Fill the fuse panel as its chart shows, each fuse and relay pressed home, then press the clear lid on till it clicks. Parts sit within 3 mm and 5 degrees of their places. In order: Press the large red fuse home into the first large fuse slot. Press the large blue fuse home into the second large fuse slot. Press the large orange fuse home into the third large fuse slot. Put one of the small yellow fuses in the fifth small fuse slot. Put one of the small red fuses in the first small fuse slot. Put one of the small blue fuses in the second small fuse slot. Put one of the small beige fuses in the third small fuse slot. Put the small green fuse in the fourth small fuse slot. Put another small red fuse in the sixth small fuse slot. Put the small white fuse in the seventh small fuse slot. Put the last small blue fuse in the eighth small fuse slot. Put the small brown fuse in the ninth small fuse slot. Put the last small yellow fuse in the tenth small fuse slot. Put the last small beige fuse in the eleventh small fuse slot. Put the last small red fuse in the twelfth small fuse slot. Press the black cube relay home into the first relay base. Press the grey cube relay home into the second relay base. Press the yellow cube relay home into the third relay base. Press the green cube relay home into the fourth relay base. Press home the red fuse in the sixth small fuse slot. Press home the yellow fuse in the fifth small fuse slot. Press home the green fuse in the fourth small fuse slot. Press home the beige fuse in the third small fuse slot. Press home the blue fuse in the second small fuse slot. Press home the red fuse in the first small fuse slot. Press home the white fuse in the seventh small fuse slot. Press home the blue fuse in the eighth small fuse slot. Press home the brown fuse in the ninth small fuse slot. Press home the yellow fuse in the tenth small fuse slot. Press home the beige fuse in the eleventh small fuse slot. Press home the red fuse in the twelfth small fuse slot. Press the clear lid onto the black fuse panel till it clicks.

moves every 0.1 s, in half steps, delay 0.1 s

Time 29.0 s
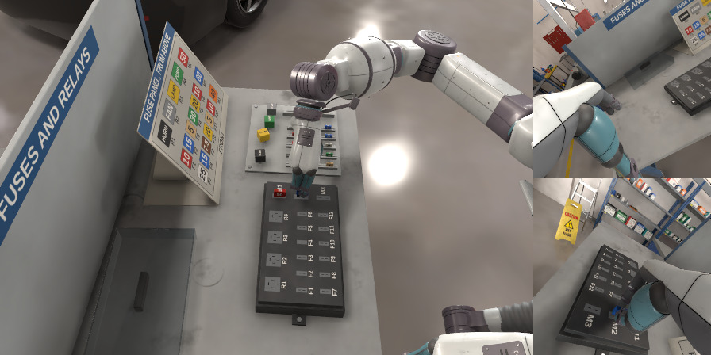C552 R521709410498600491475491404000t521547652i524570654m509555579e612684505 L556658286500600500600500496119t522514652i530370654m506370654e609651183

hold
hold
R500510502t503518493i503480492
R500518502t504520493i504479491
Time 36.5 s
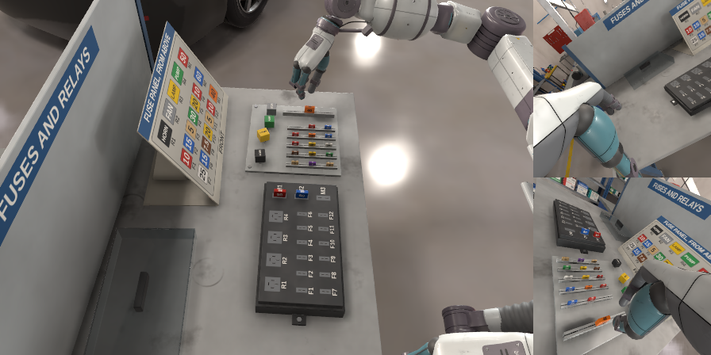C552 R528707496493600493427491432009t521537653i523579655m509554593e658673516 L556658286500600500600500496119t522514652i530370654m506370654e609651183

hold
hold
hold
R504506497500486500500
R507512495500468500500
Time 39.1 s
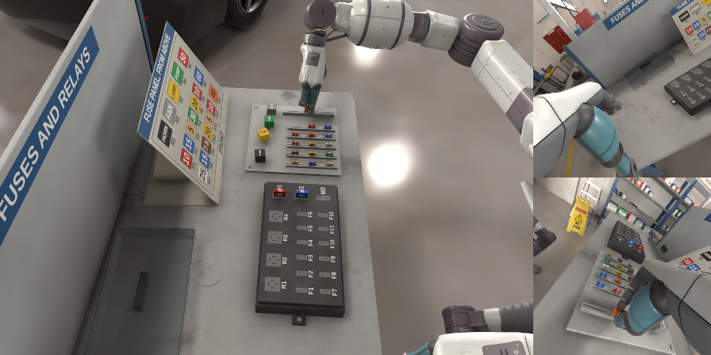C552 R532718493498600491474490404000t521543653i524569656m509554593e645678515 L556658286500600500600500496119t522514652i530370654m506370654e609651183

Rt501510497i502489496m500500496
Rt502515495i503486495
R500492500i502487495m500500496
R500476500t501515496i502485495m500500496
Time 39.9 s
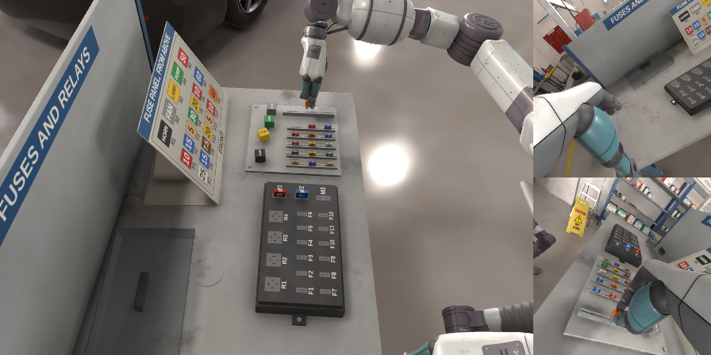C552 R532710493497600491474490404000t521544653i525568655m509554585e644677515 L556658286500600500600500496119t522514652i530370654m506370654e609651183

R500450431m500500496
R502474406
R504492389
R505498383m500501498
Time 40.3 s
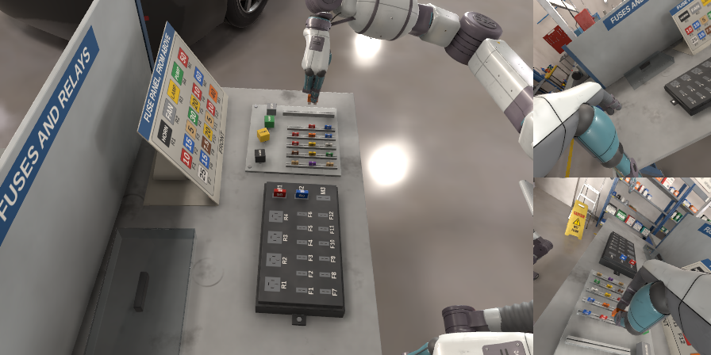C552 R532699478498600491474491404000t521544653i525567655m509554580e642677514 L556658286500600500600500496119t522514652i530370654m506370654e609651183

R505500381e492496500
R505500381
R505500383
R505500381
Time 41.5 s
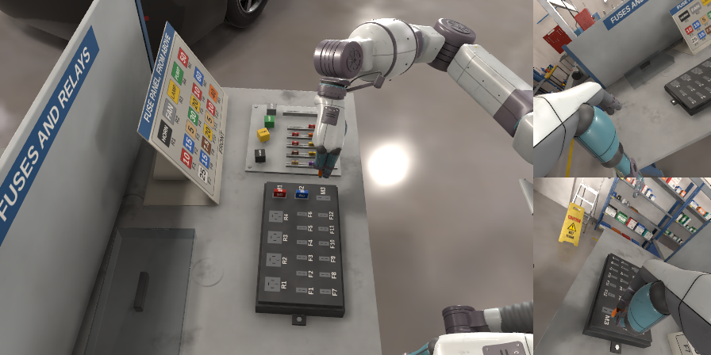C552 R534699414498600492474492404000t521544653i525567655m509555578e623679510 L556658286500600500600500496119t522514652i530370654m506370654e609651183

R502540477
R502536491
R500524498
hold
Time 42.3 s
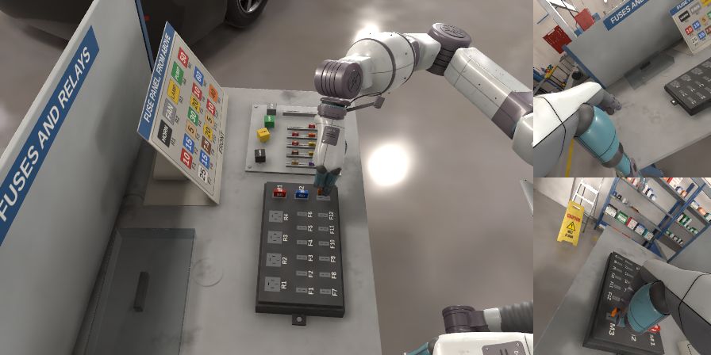C552 R534707409497600491474491404000t522544653i525567655m509555578e622681509 L556658286500600500600500496119t522514652i530370654m506370654e610651183

R501506496500508500500e507492503
R502510498
R502510500
R502514500
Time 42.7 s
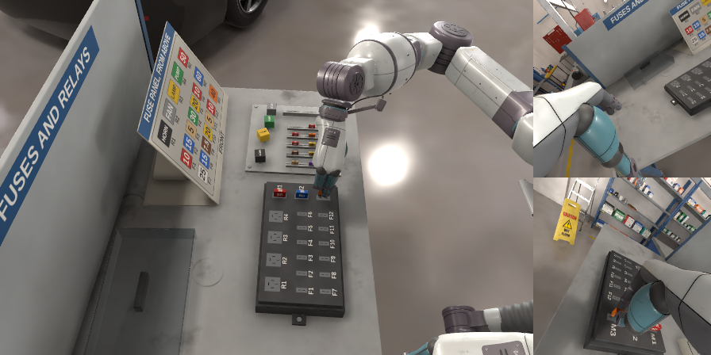C552 R534708408497600492470491405000t522544653i525567655m509555578e623681510 L556658286500600500600500496119t522514652i530370654m506370654e609651183

R500514500
hold
hold
hold
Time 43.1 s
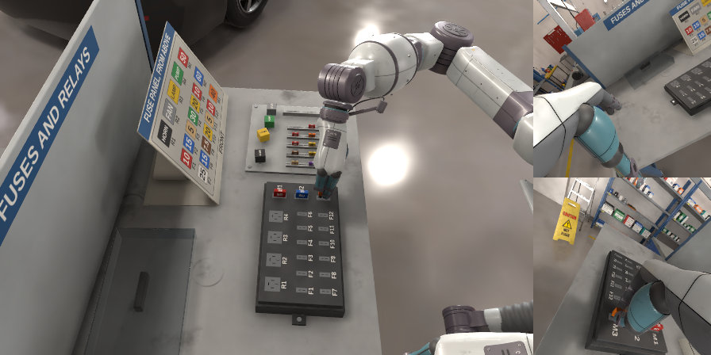C552 R535709408497600491470491405000t522545652i525568655m509555578e623681510 L556658286500600500600500496119t522514652i530370654m506370654e609651183

R498506502
R498498502
R498492500
R498488500
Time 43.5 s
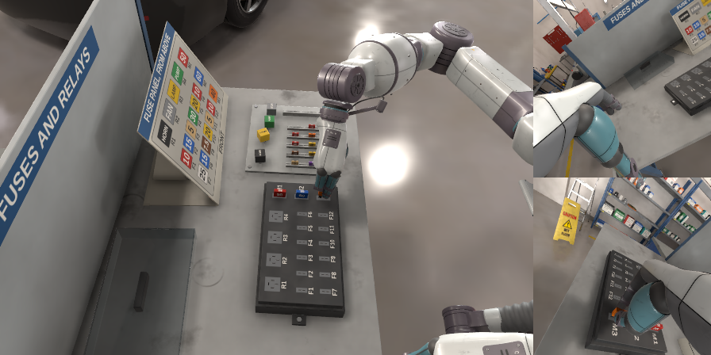C552 R534709408497600491470491405000t522545652i525568655m509555578e623681510 L556658286500600500600500496119t522514652i530370654m506370654e609651183

hold
hold
hold
hold
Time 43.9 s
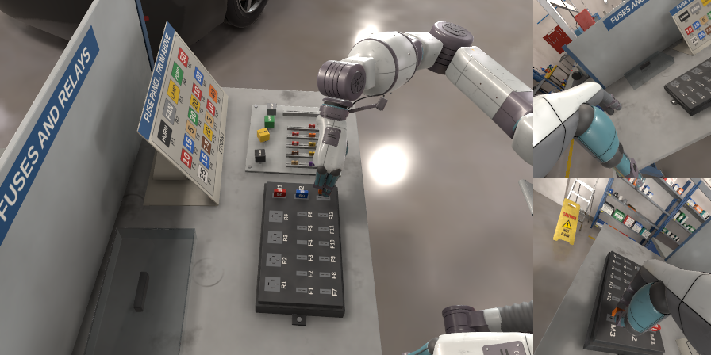C552 R534707408497600491470491405000t522545652i525568655m509555578e623681510 L556658286500600500600500496119t522514652i530370654m506370654e609651183

R500502500
R502504502
R502508502
R500512502
R500514500
R500512500
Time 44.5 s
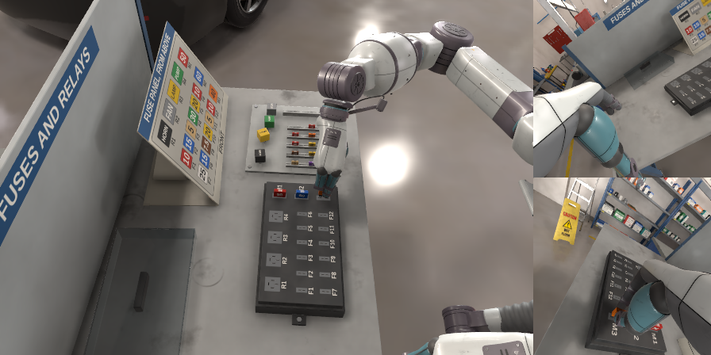C552 R535709408497600491470491405000t522545652i525568655m509555578e623681510 L556658286500600500600500496119t522514652i530370654m506370654e609651183

R500512500
Rt504513496
hold
hold
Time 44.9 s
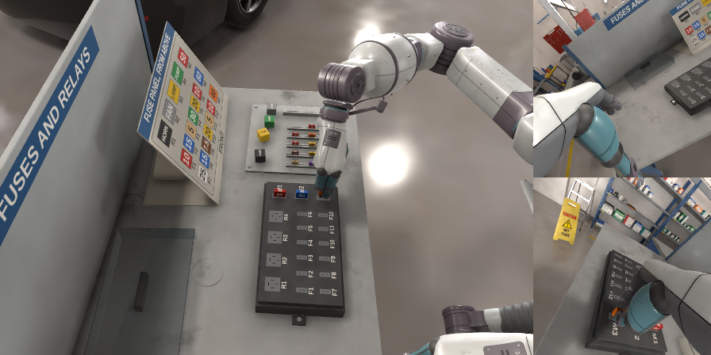C552 R535709408497600491470491405000t521545652i525568655m509555578e623681510 L556658286500600500600500496119t522514652i530370654m506370654e609651183

R500506500
R500498500
R500494500
R500490500
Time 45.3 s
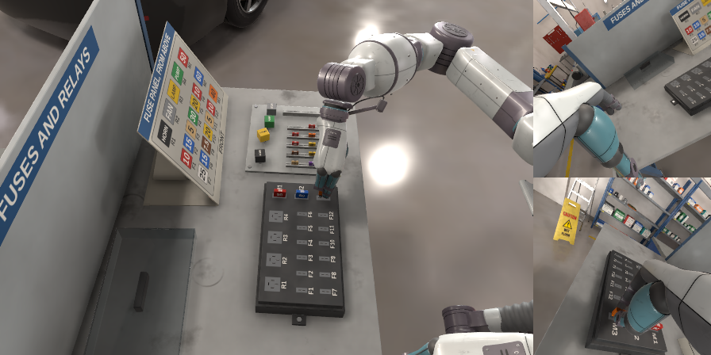C552 R535709408497600491470491405000t522545653i525568655m509555578e623681510 L556658286500600500600500496119t522514652i530370654m506370654e609651183

R500490500
hold
hold
hold
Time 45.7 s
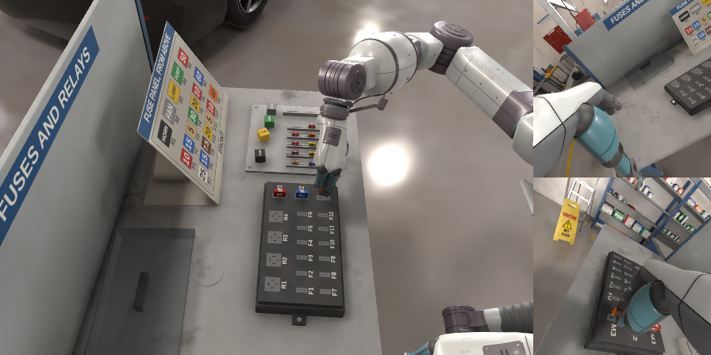C552 R535707408497600491470491405000t522545653i525568655m509555578e623681510 L556658286500600500600500496119t522514652i530370654m506370654e609651183

R498500498500494500500
R497500496500490500500
R497502496
R500506498
R500508500
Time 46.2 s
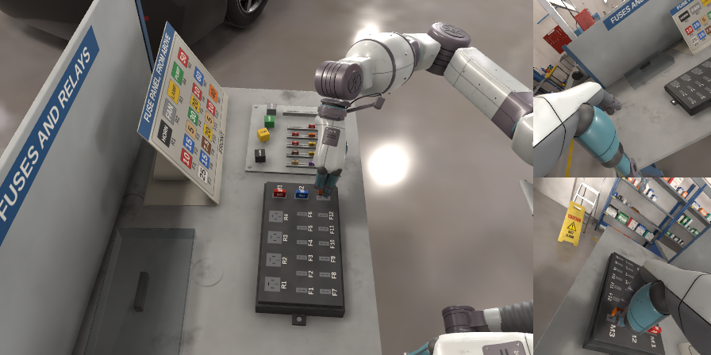C552 R534708408497600491475491404000t522545653i525568655m509555578e621681509 L556658286500600500600500496119t522514652i530370654m506370654e609651183

R500510500
R500512500
R500514500
hold
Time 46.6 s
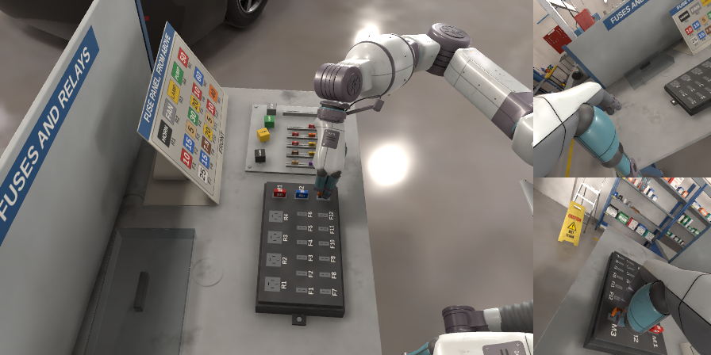C552 R534709408497600491475491404000t523545653i525568655m509555578e622682509 L556658286500600500600500496119t522514652i530370654m506370654e609651183

hold
hold
R498516500t502516495i503482493
R500522500t503520493i504478491
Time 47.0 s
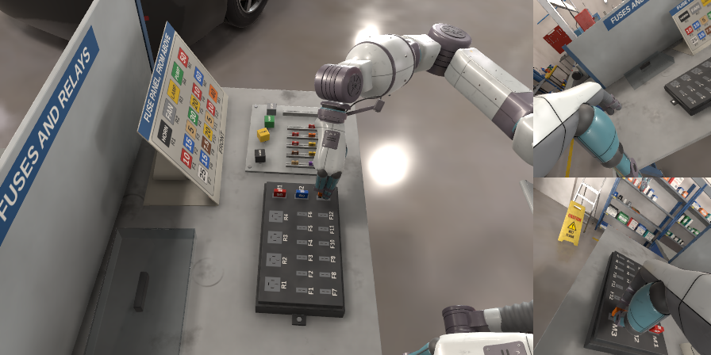C552 R534709408497600491475491404000t522545652i525568655m509555578e622682509 L556658286500600500600500496119t522514652i530370654m506370654e609651183

R500526500t503521492i504477490
R500522500
R500524500e502498500
R500528500t503520493i497477489
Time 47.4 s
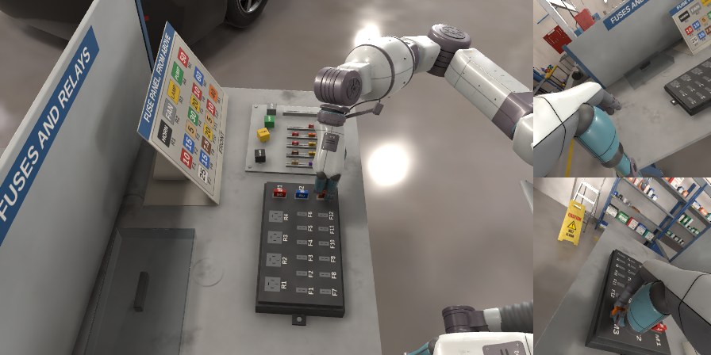C552 R534712408497600491474491404000t523546652i533566655m509555578e622682509 L556658286500600500600500496119t522514652i530370654m506370654e609651183

Rt501520493i495479490
R500524500
hold
hold
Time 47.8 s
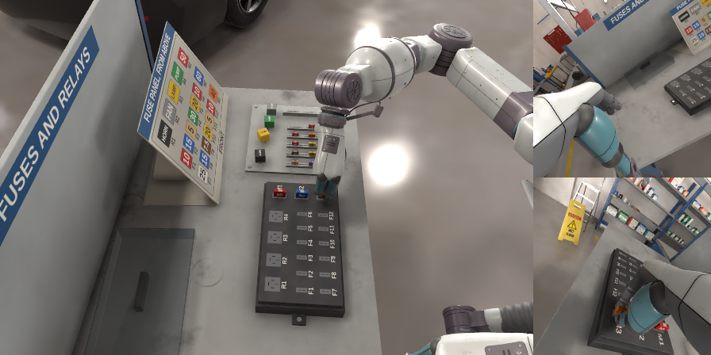C552 R535713408497600491474491404000t521546652i529567655m509555578e623682509 L557658286500600500600500496119t522514652i530370654m506370654e610651183

hold
R500510498t501510497i498488495
R500504498t500501500i499500500
R498494500t500499500i501500500
R498486500i501501500
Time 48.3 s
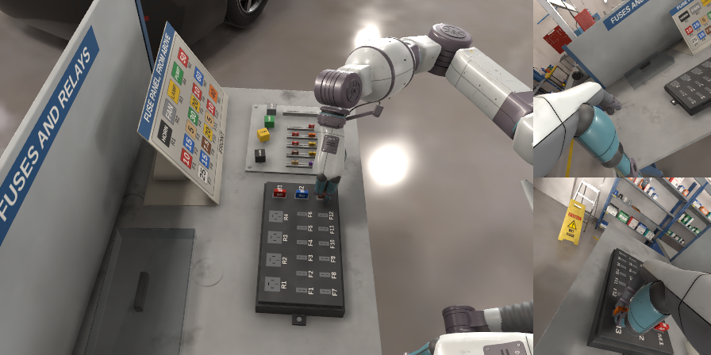C552 R535713408497600491474491404000t520544652i528568655m509555578e623682509 L556658286500600500600500496119t522514652i530370654m506370654e610651183

R498474498t501500500i501500500
R500468498t501500500i500501500
R500468500t501496500i501505500m500500501
R500474500t500495500i497508500m500499507
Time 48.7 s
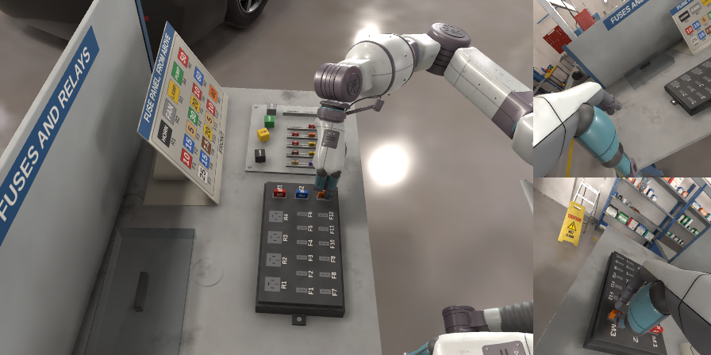C552 R534708408497600491475491404000t521543653i530569655m509555578e622681509 L556658286500600500600500496119t522514652i530370654m506370654e610651183

R500484500i496507500m500498509
Rt500499501m500498509
Ri497501500m500500507
Rm500501505
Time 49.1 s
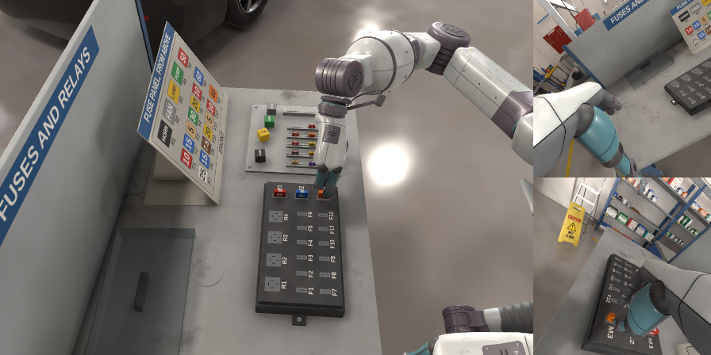C552 R534705408497600491475491404006t521538653i526577655m509553588e621681509 L556658286500600500600500496119t522514652i530370654m506370654e610651183

hold
Rt500504500i499495500m500501502
Rt500506500i500493500
Ri500493500
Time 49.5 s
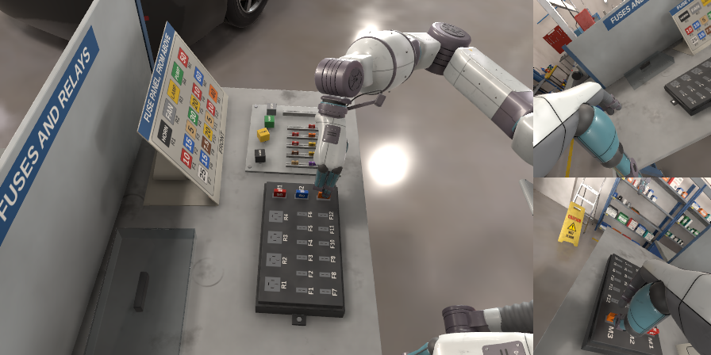C552 R534705408497600491475491404004t521541653i524575656m509554592e621681509 L556658286500600500600500496119t522514652i530370654m506370654e610651183

Rt500505500i501493500
Rt500505500i501494500
Rt500505500i501495499
R500506500t500505499
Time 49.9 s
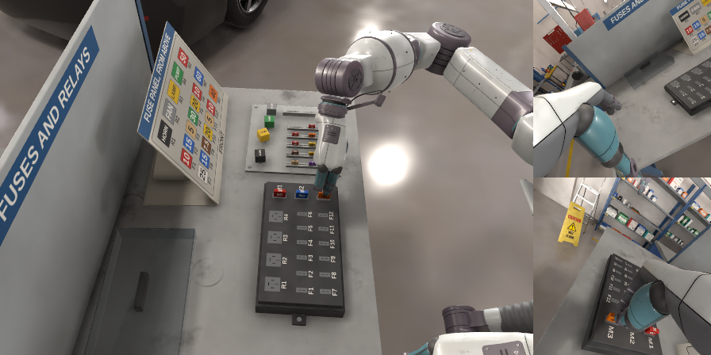C552 R534705408497600491475491404000t521547654i525566656m509555593e621681509 L556658286500600500600500496119t522514652i530370654m506370654e610651183

R500514500t501508497i501490497m500500499
R500522500t501512495i502486495m500499496
R500524500t501504498i501493498
R500526500t501502499i501497499m500500496
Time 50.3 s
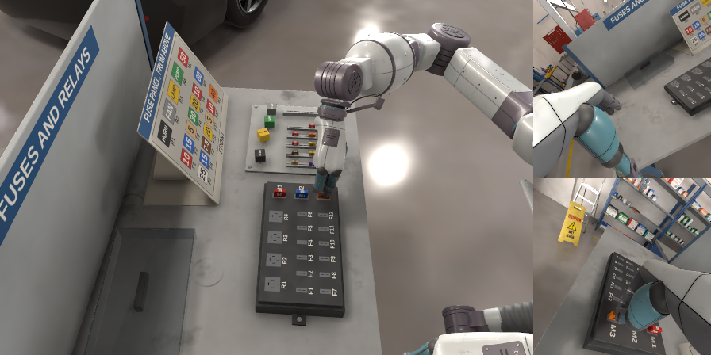C552 R534708408498600491474491404000t521549653i525564655m509554590e621681509 L556658286500600500600500496119t522514652i530370654m506370654e610651183

R500530500t502511497i502488496m500500496
R500532500t501506498i501492497
Rt501505499i501493498m500500499
Rm500500501
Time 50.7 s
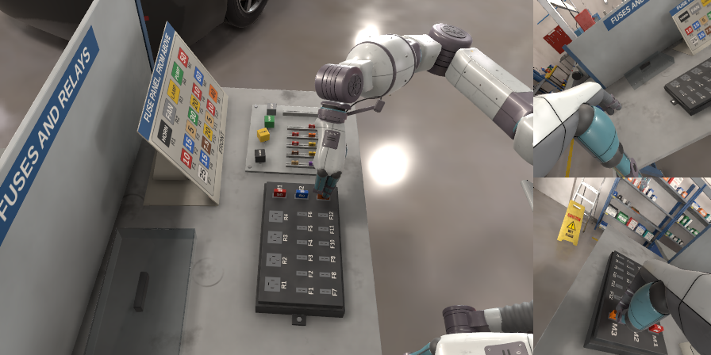C552 R534709408497600491474490404000t520549652i525564655m509554586e622682509 L557658286500600500600500496119t522514652i530370654m506370654e610651183

R500526500t502505499m500500502
hold
Ri501494498m500500502
R500520500t502501500i500498499m500500502
R500514500t502495500i499507500m500500504
R500510500t502491501i498515502m500500504e500494500
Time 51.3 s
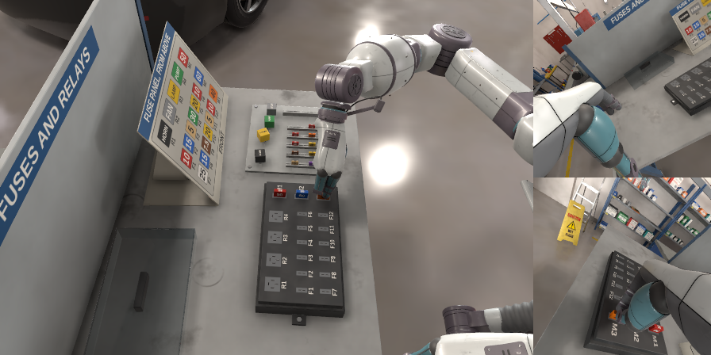C552 R534709408497600491474491404000t520549652i525564655m509554589e622682509 L557658286500600500600500496119t522514652i530370654m506370654e610651183

R500502500t502490501i499513499
R500488500t502488502i499509499
R500472500i500502499
R499468506t500499500
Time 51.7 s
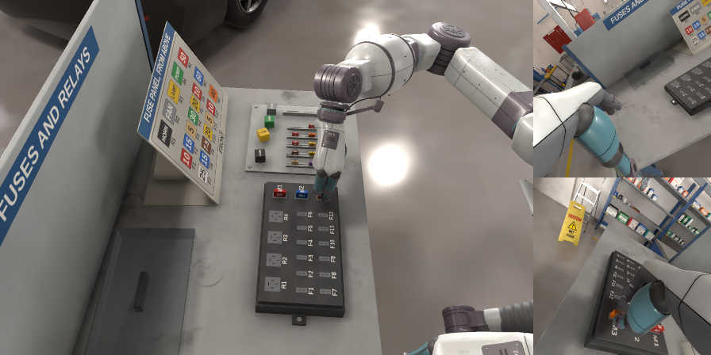C552 R534709408498600491474491404006t522540653i524577655m509554592e622681509 L556658286500600500600500496119t522514652i530370654m506370654e609651183

R497474515500502500500
R496484523500504498500i500499500
R495492527500506498500t500501500
R494498532500508500500
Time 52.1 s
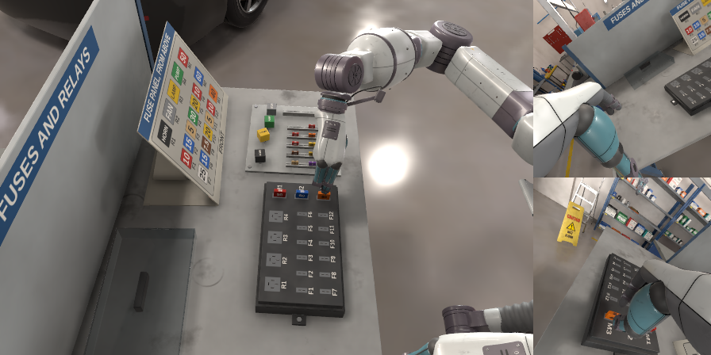C552 R534703411498600491473491404007t522538653i524577655m509554592e623680510 L556658286500600500600500496119t522514652i530370654m506370654e610651183

R494500534500508500500
R494500540500508500500
R493502548500510500500
R488502572500514500500
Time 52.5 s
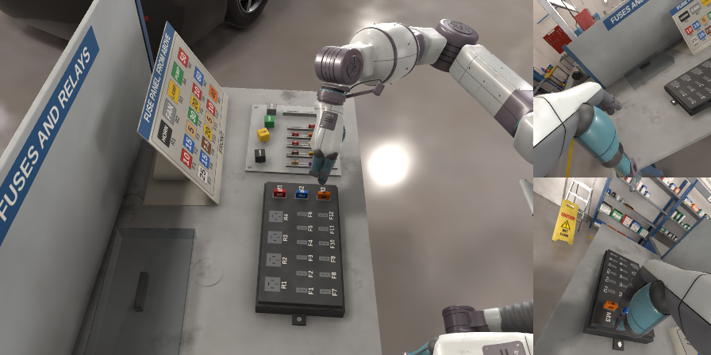C552 R533703417497600491468491406006t522539653i524577655m509554593e627679511 L556658286500600500600500496119t522514652i530370654m506370654e610651183

R486500595500518500500
R483500611498522502500
R484502613498524502500
R485514601500522500500
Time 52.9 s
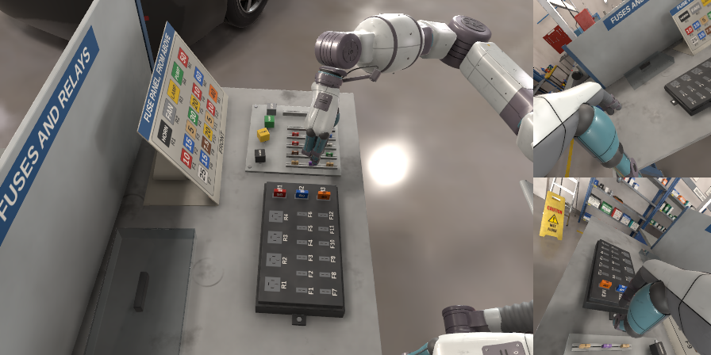C552 R530703435496599491457490410006t522539653i524577655m509554593e637678514 L556658286500600500600500496119t522514652i530370654m506370654e610651183

R487528580502516500500
R491538549502510500500
R496538523
R499526506
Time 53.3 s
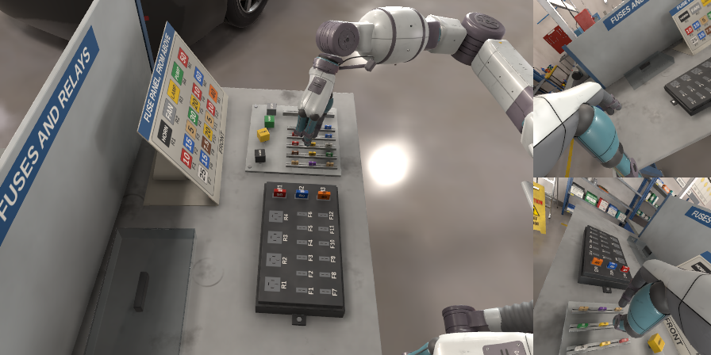C552 R528709452495599491447489416006t522539653i524577655m509554593e646677515 L556658286500600500600500496119t522514652i530370654m506370654e610651183

hold
hold
hold
R504506499500494500500
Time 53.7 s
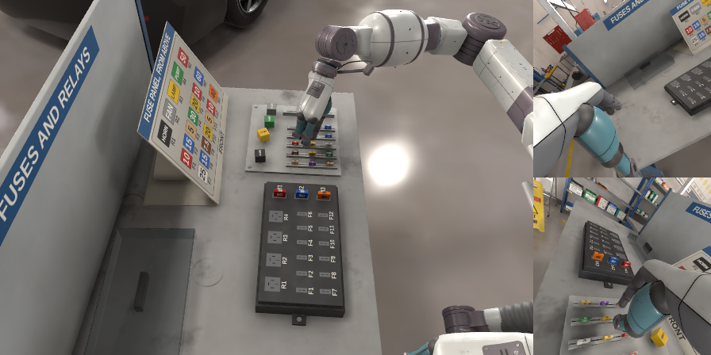C552 R528711452495599491447490416006t522539653i524577655m509554593e646677515 L556658286500600500600500496119t522514652i530370654m506370654e610651183

R508512498500484500500
R511518496500474500500
R511522496500468500500e484500499
R511526496500470500500e483502497
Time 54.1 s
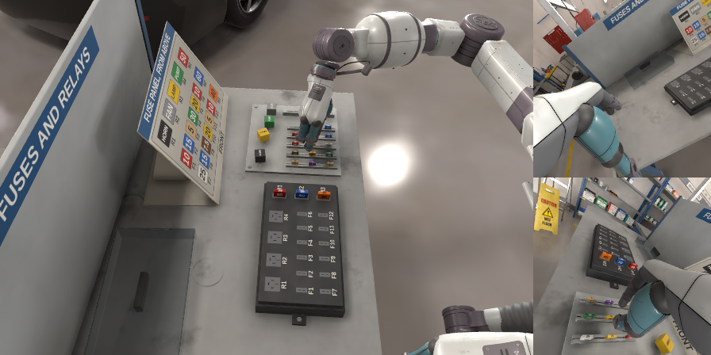C552 R530714451496599490460490409006t522539653i524577655m509554593e644678515 L556658286500600500600500496119t522514652i530370654m506370654e609651183

R509530496500476500500
R505534497500486498500
R502534500
R500526500
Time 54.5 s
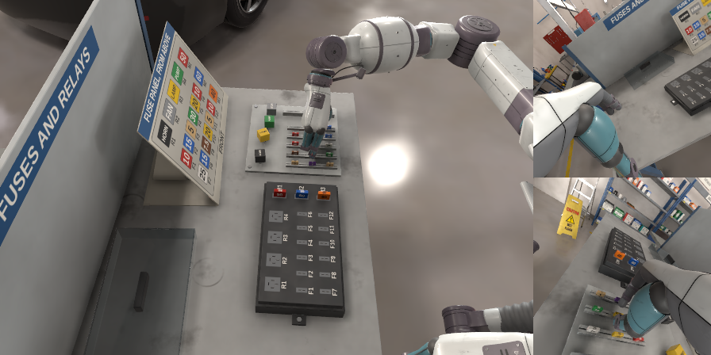C552 R531720451497599490471489405006t522539653i524577655m509554593e642679514 L556658286500600500600500496119t522514652i530370654m506370654e609651183

R502520500
hold
R500504500
hold
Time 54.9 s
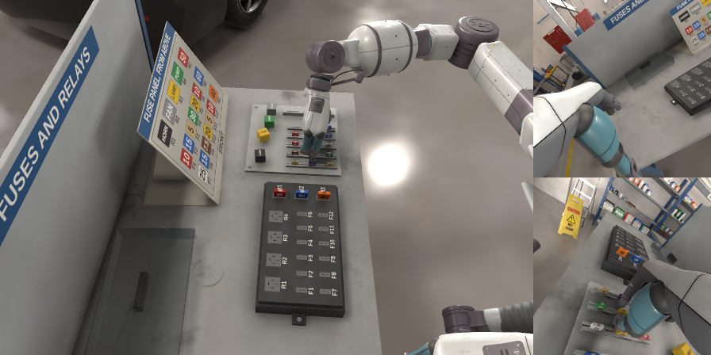C552 R531723451497599490471490405006t521539653i524577655m509554593e642679515 L556658286500600500600500496119t522514652i530370654m506370654e609651183

hold
R500496500t500502500i500498500
R500490500t501506498i501493498m500500499
R498490500t502516495i503484495m500500497
Rt502525491i504476490m500499496
